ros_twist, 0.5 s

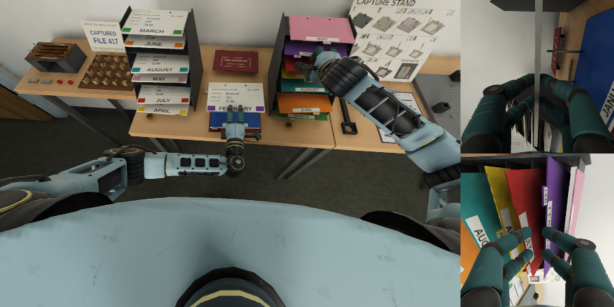R 621 -255 230, 86 -10 -50, 49 -6 87, 12, tips 19 -14 131, 19 14 131, -19 14 131, -19 -14 131. L 501 8 121, 100 4 2, 2 -1 -100, 0, tips 19 8 130, 19 -8 130, -19 -9 130, -19 8 130. Base. Head 4 67. Camera 112 2 615, 39 3 -92, 6 -100 0

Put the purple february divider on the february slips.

right_twist: {linear: {x: 0.000, y: 0.000, z: 0.000}, angular: {x: 0.00, y: 0.00, z: 0.00}}
right_gripper: {position: 0.012}
right_thumb: {thumb_x: 0.000, thumb_y: 0.000, thumb_z: 0.000}
right_index: {index_x: 0.000, index_y: 0.000, index_z: 0.000}
right_middle: {middle_x: 0.000, middle_y: 0.000, middle_z: 0.000}
right_ring: {ring_x: 0.000, ring_y: 0.000, ring_z: 0.000}
left_twist: {linear: {x: -0.002, y: 0.001, z: -0.036}, angular: {x: 0.00, y: 0.00, z: 0.00}}
left_gripper: {position: 0.000}
left_thumb: {thumb_x: 0.000, thumb_y: 0.000, thumb_z: 0.000}
left_index: {index_x: 0.000, index_y: 0.000, index_z: 0.000}
left_middle: {middle_x: 0.000, middle_y: 0.000, middle_z: 0.000}
left_ring: {ring_x: 0.000, ring_y: 0.000, ring_z: 0.000}
cmd_vel: {linear: {x: 0.000, y: 0.000}, angular: {z: 0.000}}
head: {pan: 0.00, tilt: 0.00}
